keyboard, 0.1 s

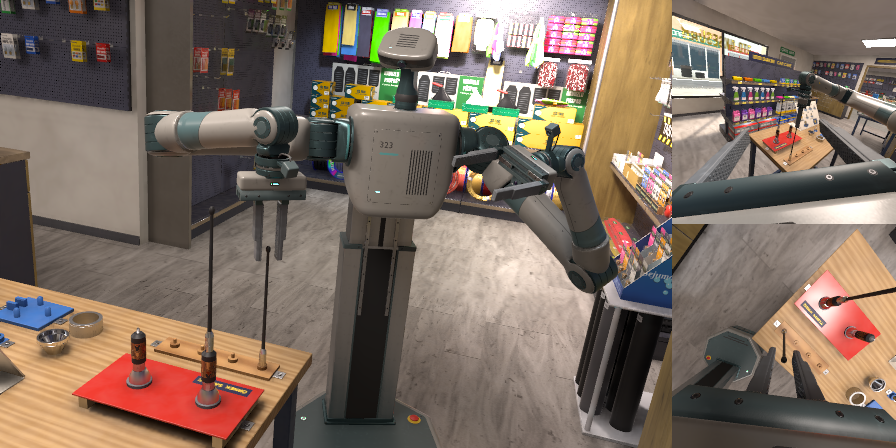R -102 421 1089, 0 100 1, -94 0 -33, 31. L 325 252 1198, -88 12 -46, -47 -30 83, 128. Base. Camera 695, 3 30 95, 100 -8 0

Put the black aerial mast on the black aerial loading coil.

R> f9
